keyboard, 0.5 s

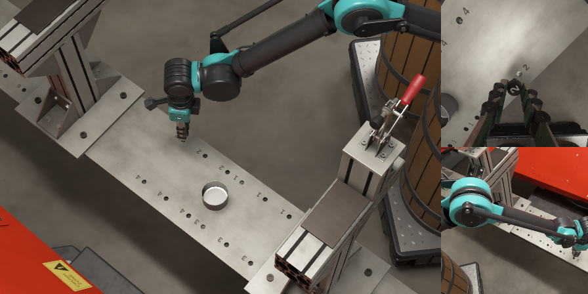R -162 1736 959, -3 100 -1, 16 1 99, 23. Camera 1825, -3 89 46, 100 4 0

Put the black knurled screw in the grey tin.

> d60 r33 s81 k3 q6 j17 x23
